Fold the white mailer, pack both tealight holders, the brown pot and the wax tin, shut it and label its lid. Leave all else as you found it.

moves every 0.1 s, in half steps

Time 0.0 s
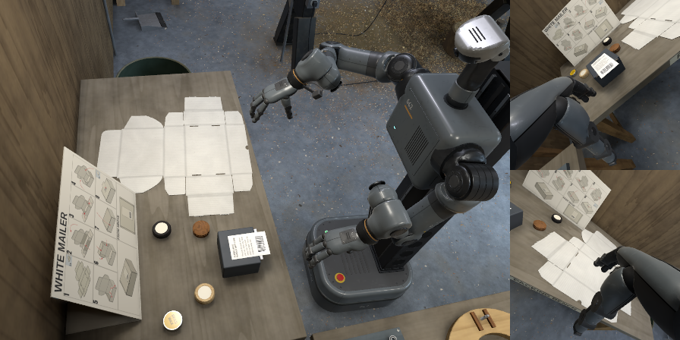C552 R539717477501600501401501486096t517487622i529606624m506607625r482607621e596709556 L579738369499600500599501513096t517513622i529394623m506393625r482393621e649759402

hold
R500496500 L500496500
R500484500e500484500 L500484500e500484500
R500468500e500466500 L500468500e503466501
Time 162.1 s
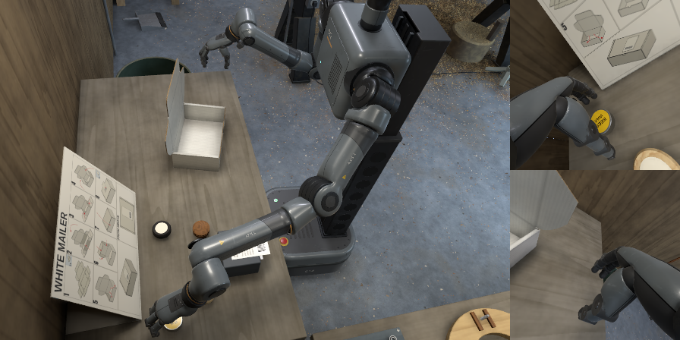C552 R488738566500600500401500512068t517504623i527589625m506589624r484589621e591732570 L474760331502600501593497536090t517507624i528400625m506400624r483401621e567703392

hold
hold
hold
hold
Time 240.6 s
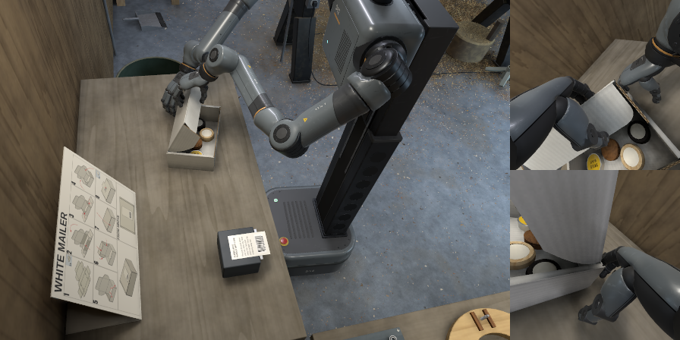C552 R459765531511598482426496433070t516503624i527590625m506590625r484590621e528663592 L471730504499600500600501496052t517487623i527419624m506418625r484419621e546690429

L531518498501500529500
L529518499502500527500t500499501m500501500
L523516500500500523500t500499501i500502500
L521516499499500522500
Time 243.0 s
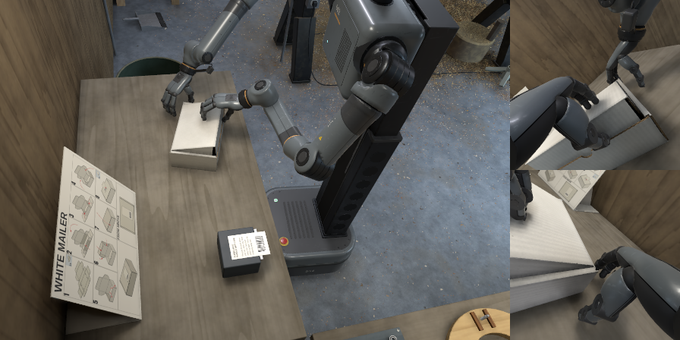C552 R459765531511598482426496433070t516503624i527590625m506590625r484590621e528663592 L491747504468595501595532497059t516490624i527415625m506414625r484417621e564701419

L502514499498498466500i500499500r500498500
L502514499498500466500
L500512500499500468500i500501500m500501500
L500512500500500472500i500501500
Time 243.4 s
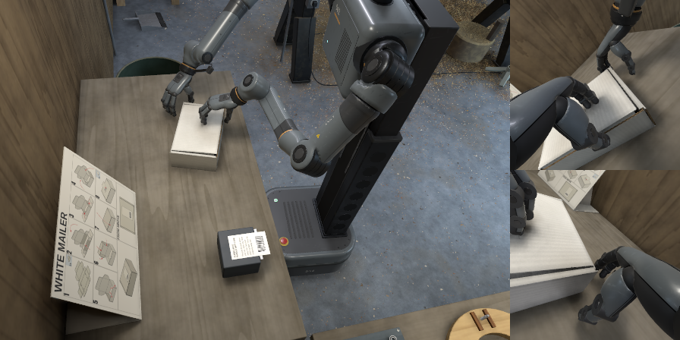C552 R459765531511598482426496433070t516503624i527590625m506590625r484590621e528663592 L492750504492600500600508497061t516491624i527415625m506412625r484415621e562700421

L500512500499500479500
L500512500500500488500
L500508500500500493500m500503500
hold
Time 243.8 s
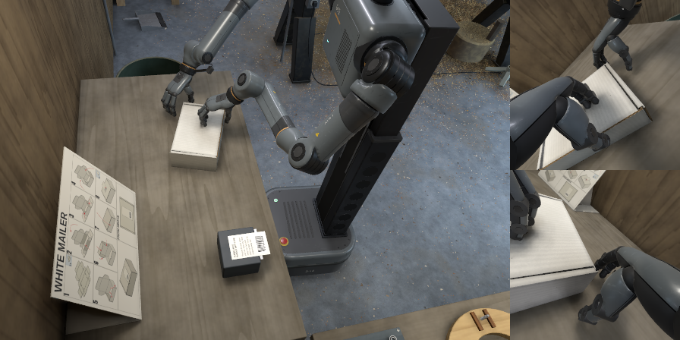C552 R459765530511598482426496433070t516503624i527590625m506590625r484590621e528663592 L492751504499600500600501497060t516491624i527415625m506412624r484415621e560700423

hold
R508476533500502500500t500504500i500496500m500497500r500497500 L503464498t500503500i500498500m500501500r500498500e490492492
R518450561500504500500t500509500i499490500m500491500r501491500 L505424490500498500500i500497500e487486482
R526428562t500512500i499487500m500488500r501488500 L517422462499494505500
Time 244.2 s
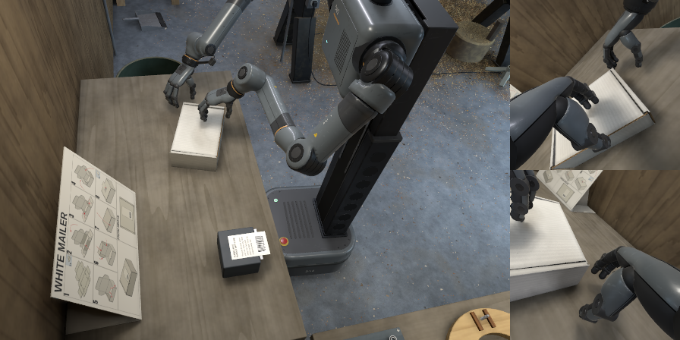C552 R461759539511598482424496435058t516509624i527583625m506584625r484585621e531658598 L493741502499600500600501498063t516493624i527413625m506414624r484414621e559699421

R533416543t500511500i499488500m500488500r501488500 L534450428496488509500i500499500
R535408528500498500500t500510500i499488500m500488500r501488500e535426547 L545476408497486511500
R533410513503492501500t500509500i500495500m500490500r501489500 L546490398497486511500
R521410488508480505500t500509500i500495500m500495500r500495500 L546498395496484512500e567484422
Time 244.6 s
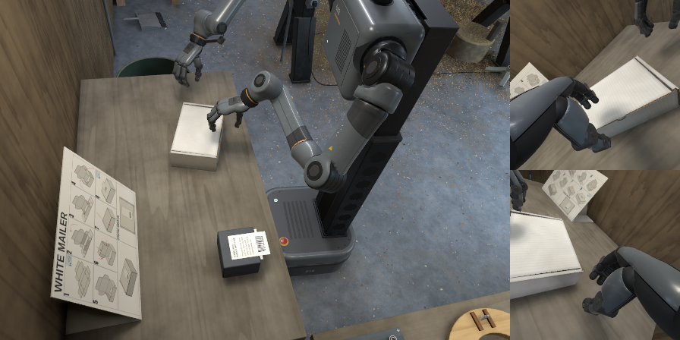C552 R468740544510598484427496432033t516521624i526571625m506570625r485570621e539643608 L502736482491600498599509507064t516493624i527413625m506414624r484413621e570698406

R509420464510466508500t501501500r500497500 L545498400496484512500e568476426
R503450447512456512500t502514497i499489498m500495499 L544498403496484512500e573470431
R503492435514450515500t500502500i500498500m500498500 L545498400496484512500e576464433
R503538435514452515500t501512497i500495499m500496499 L545500400496484512500e577456437
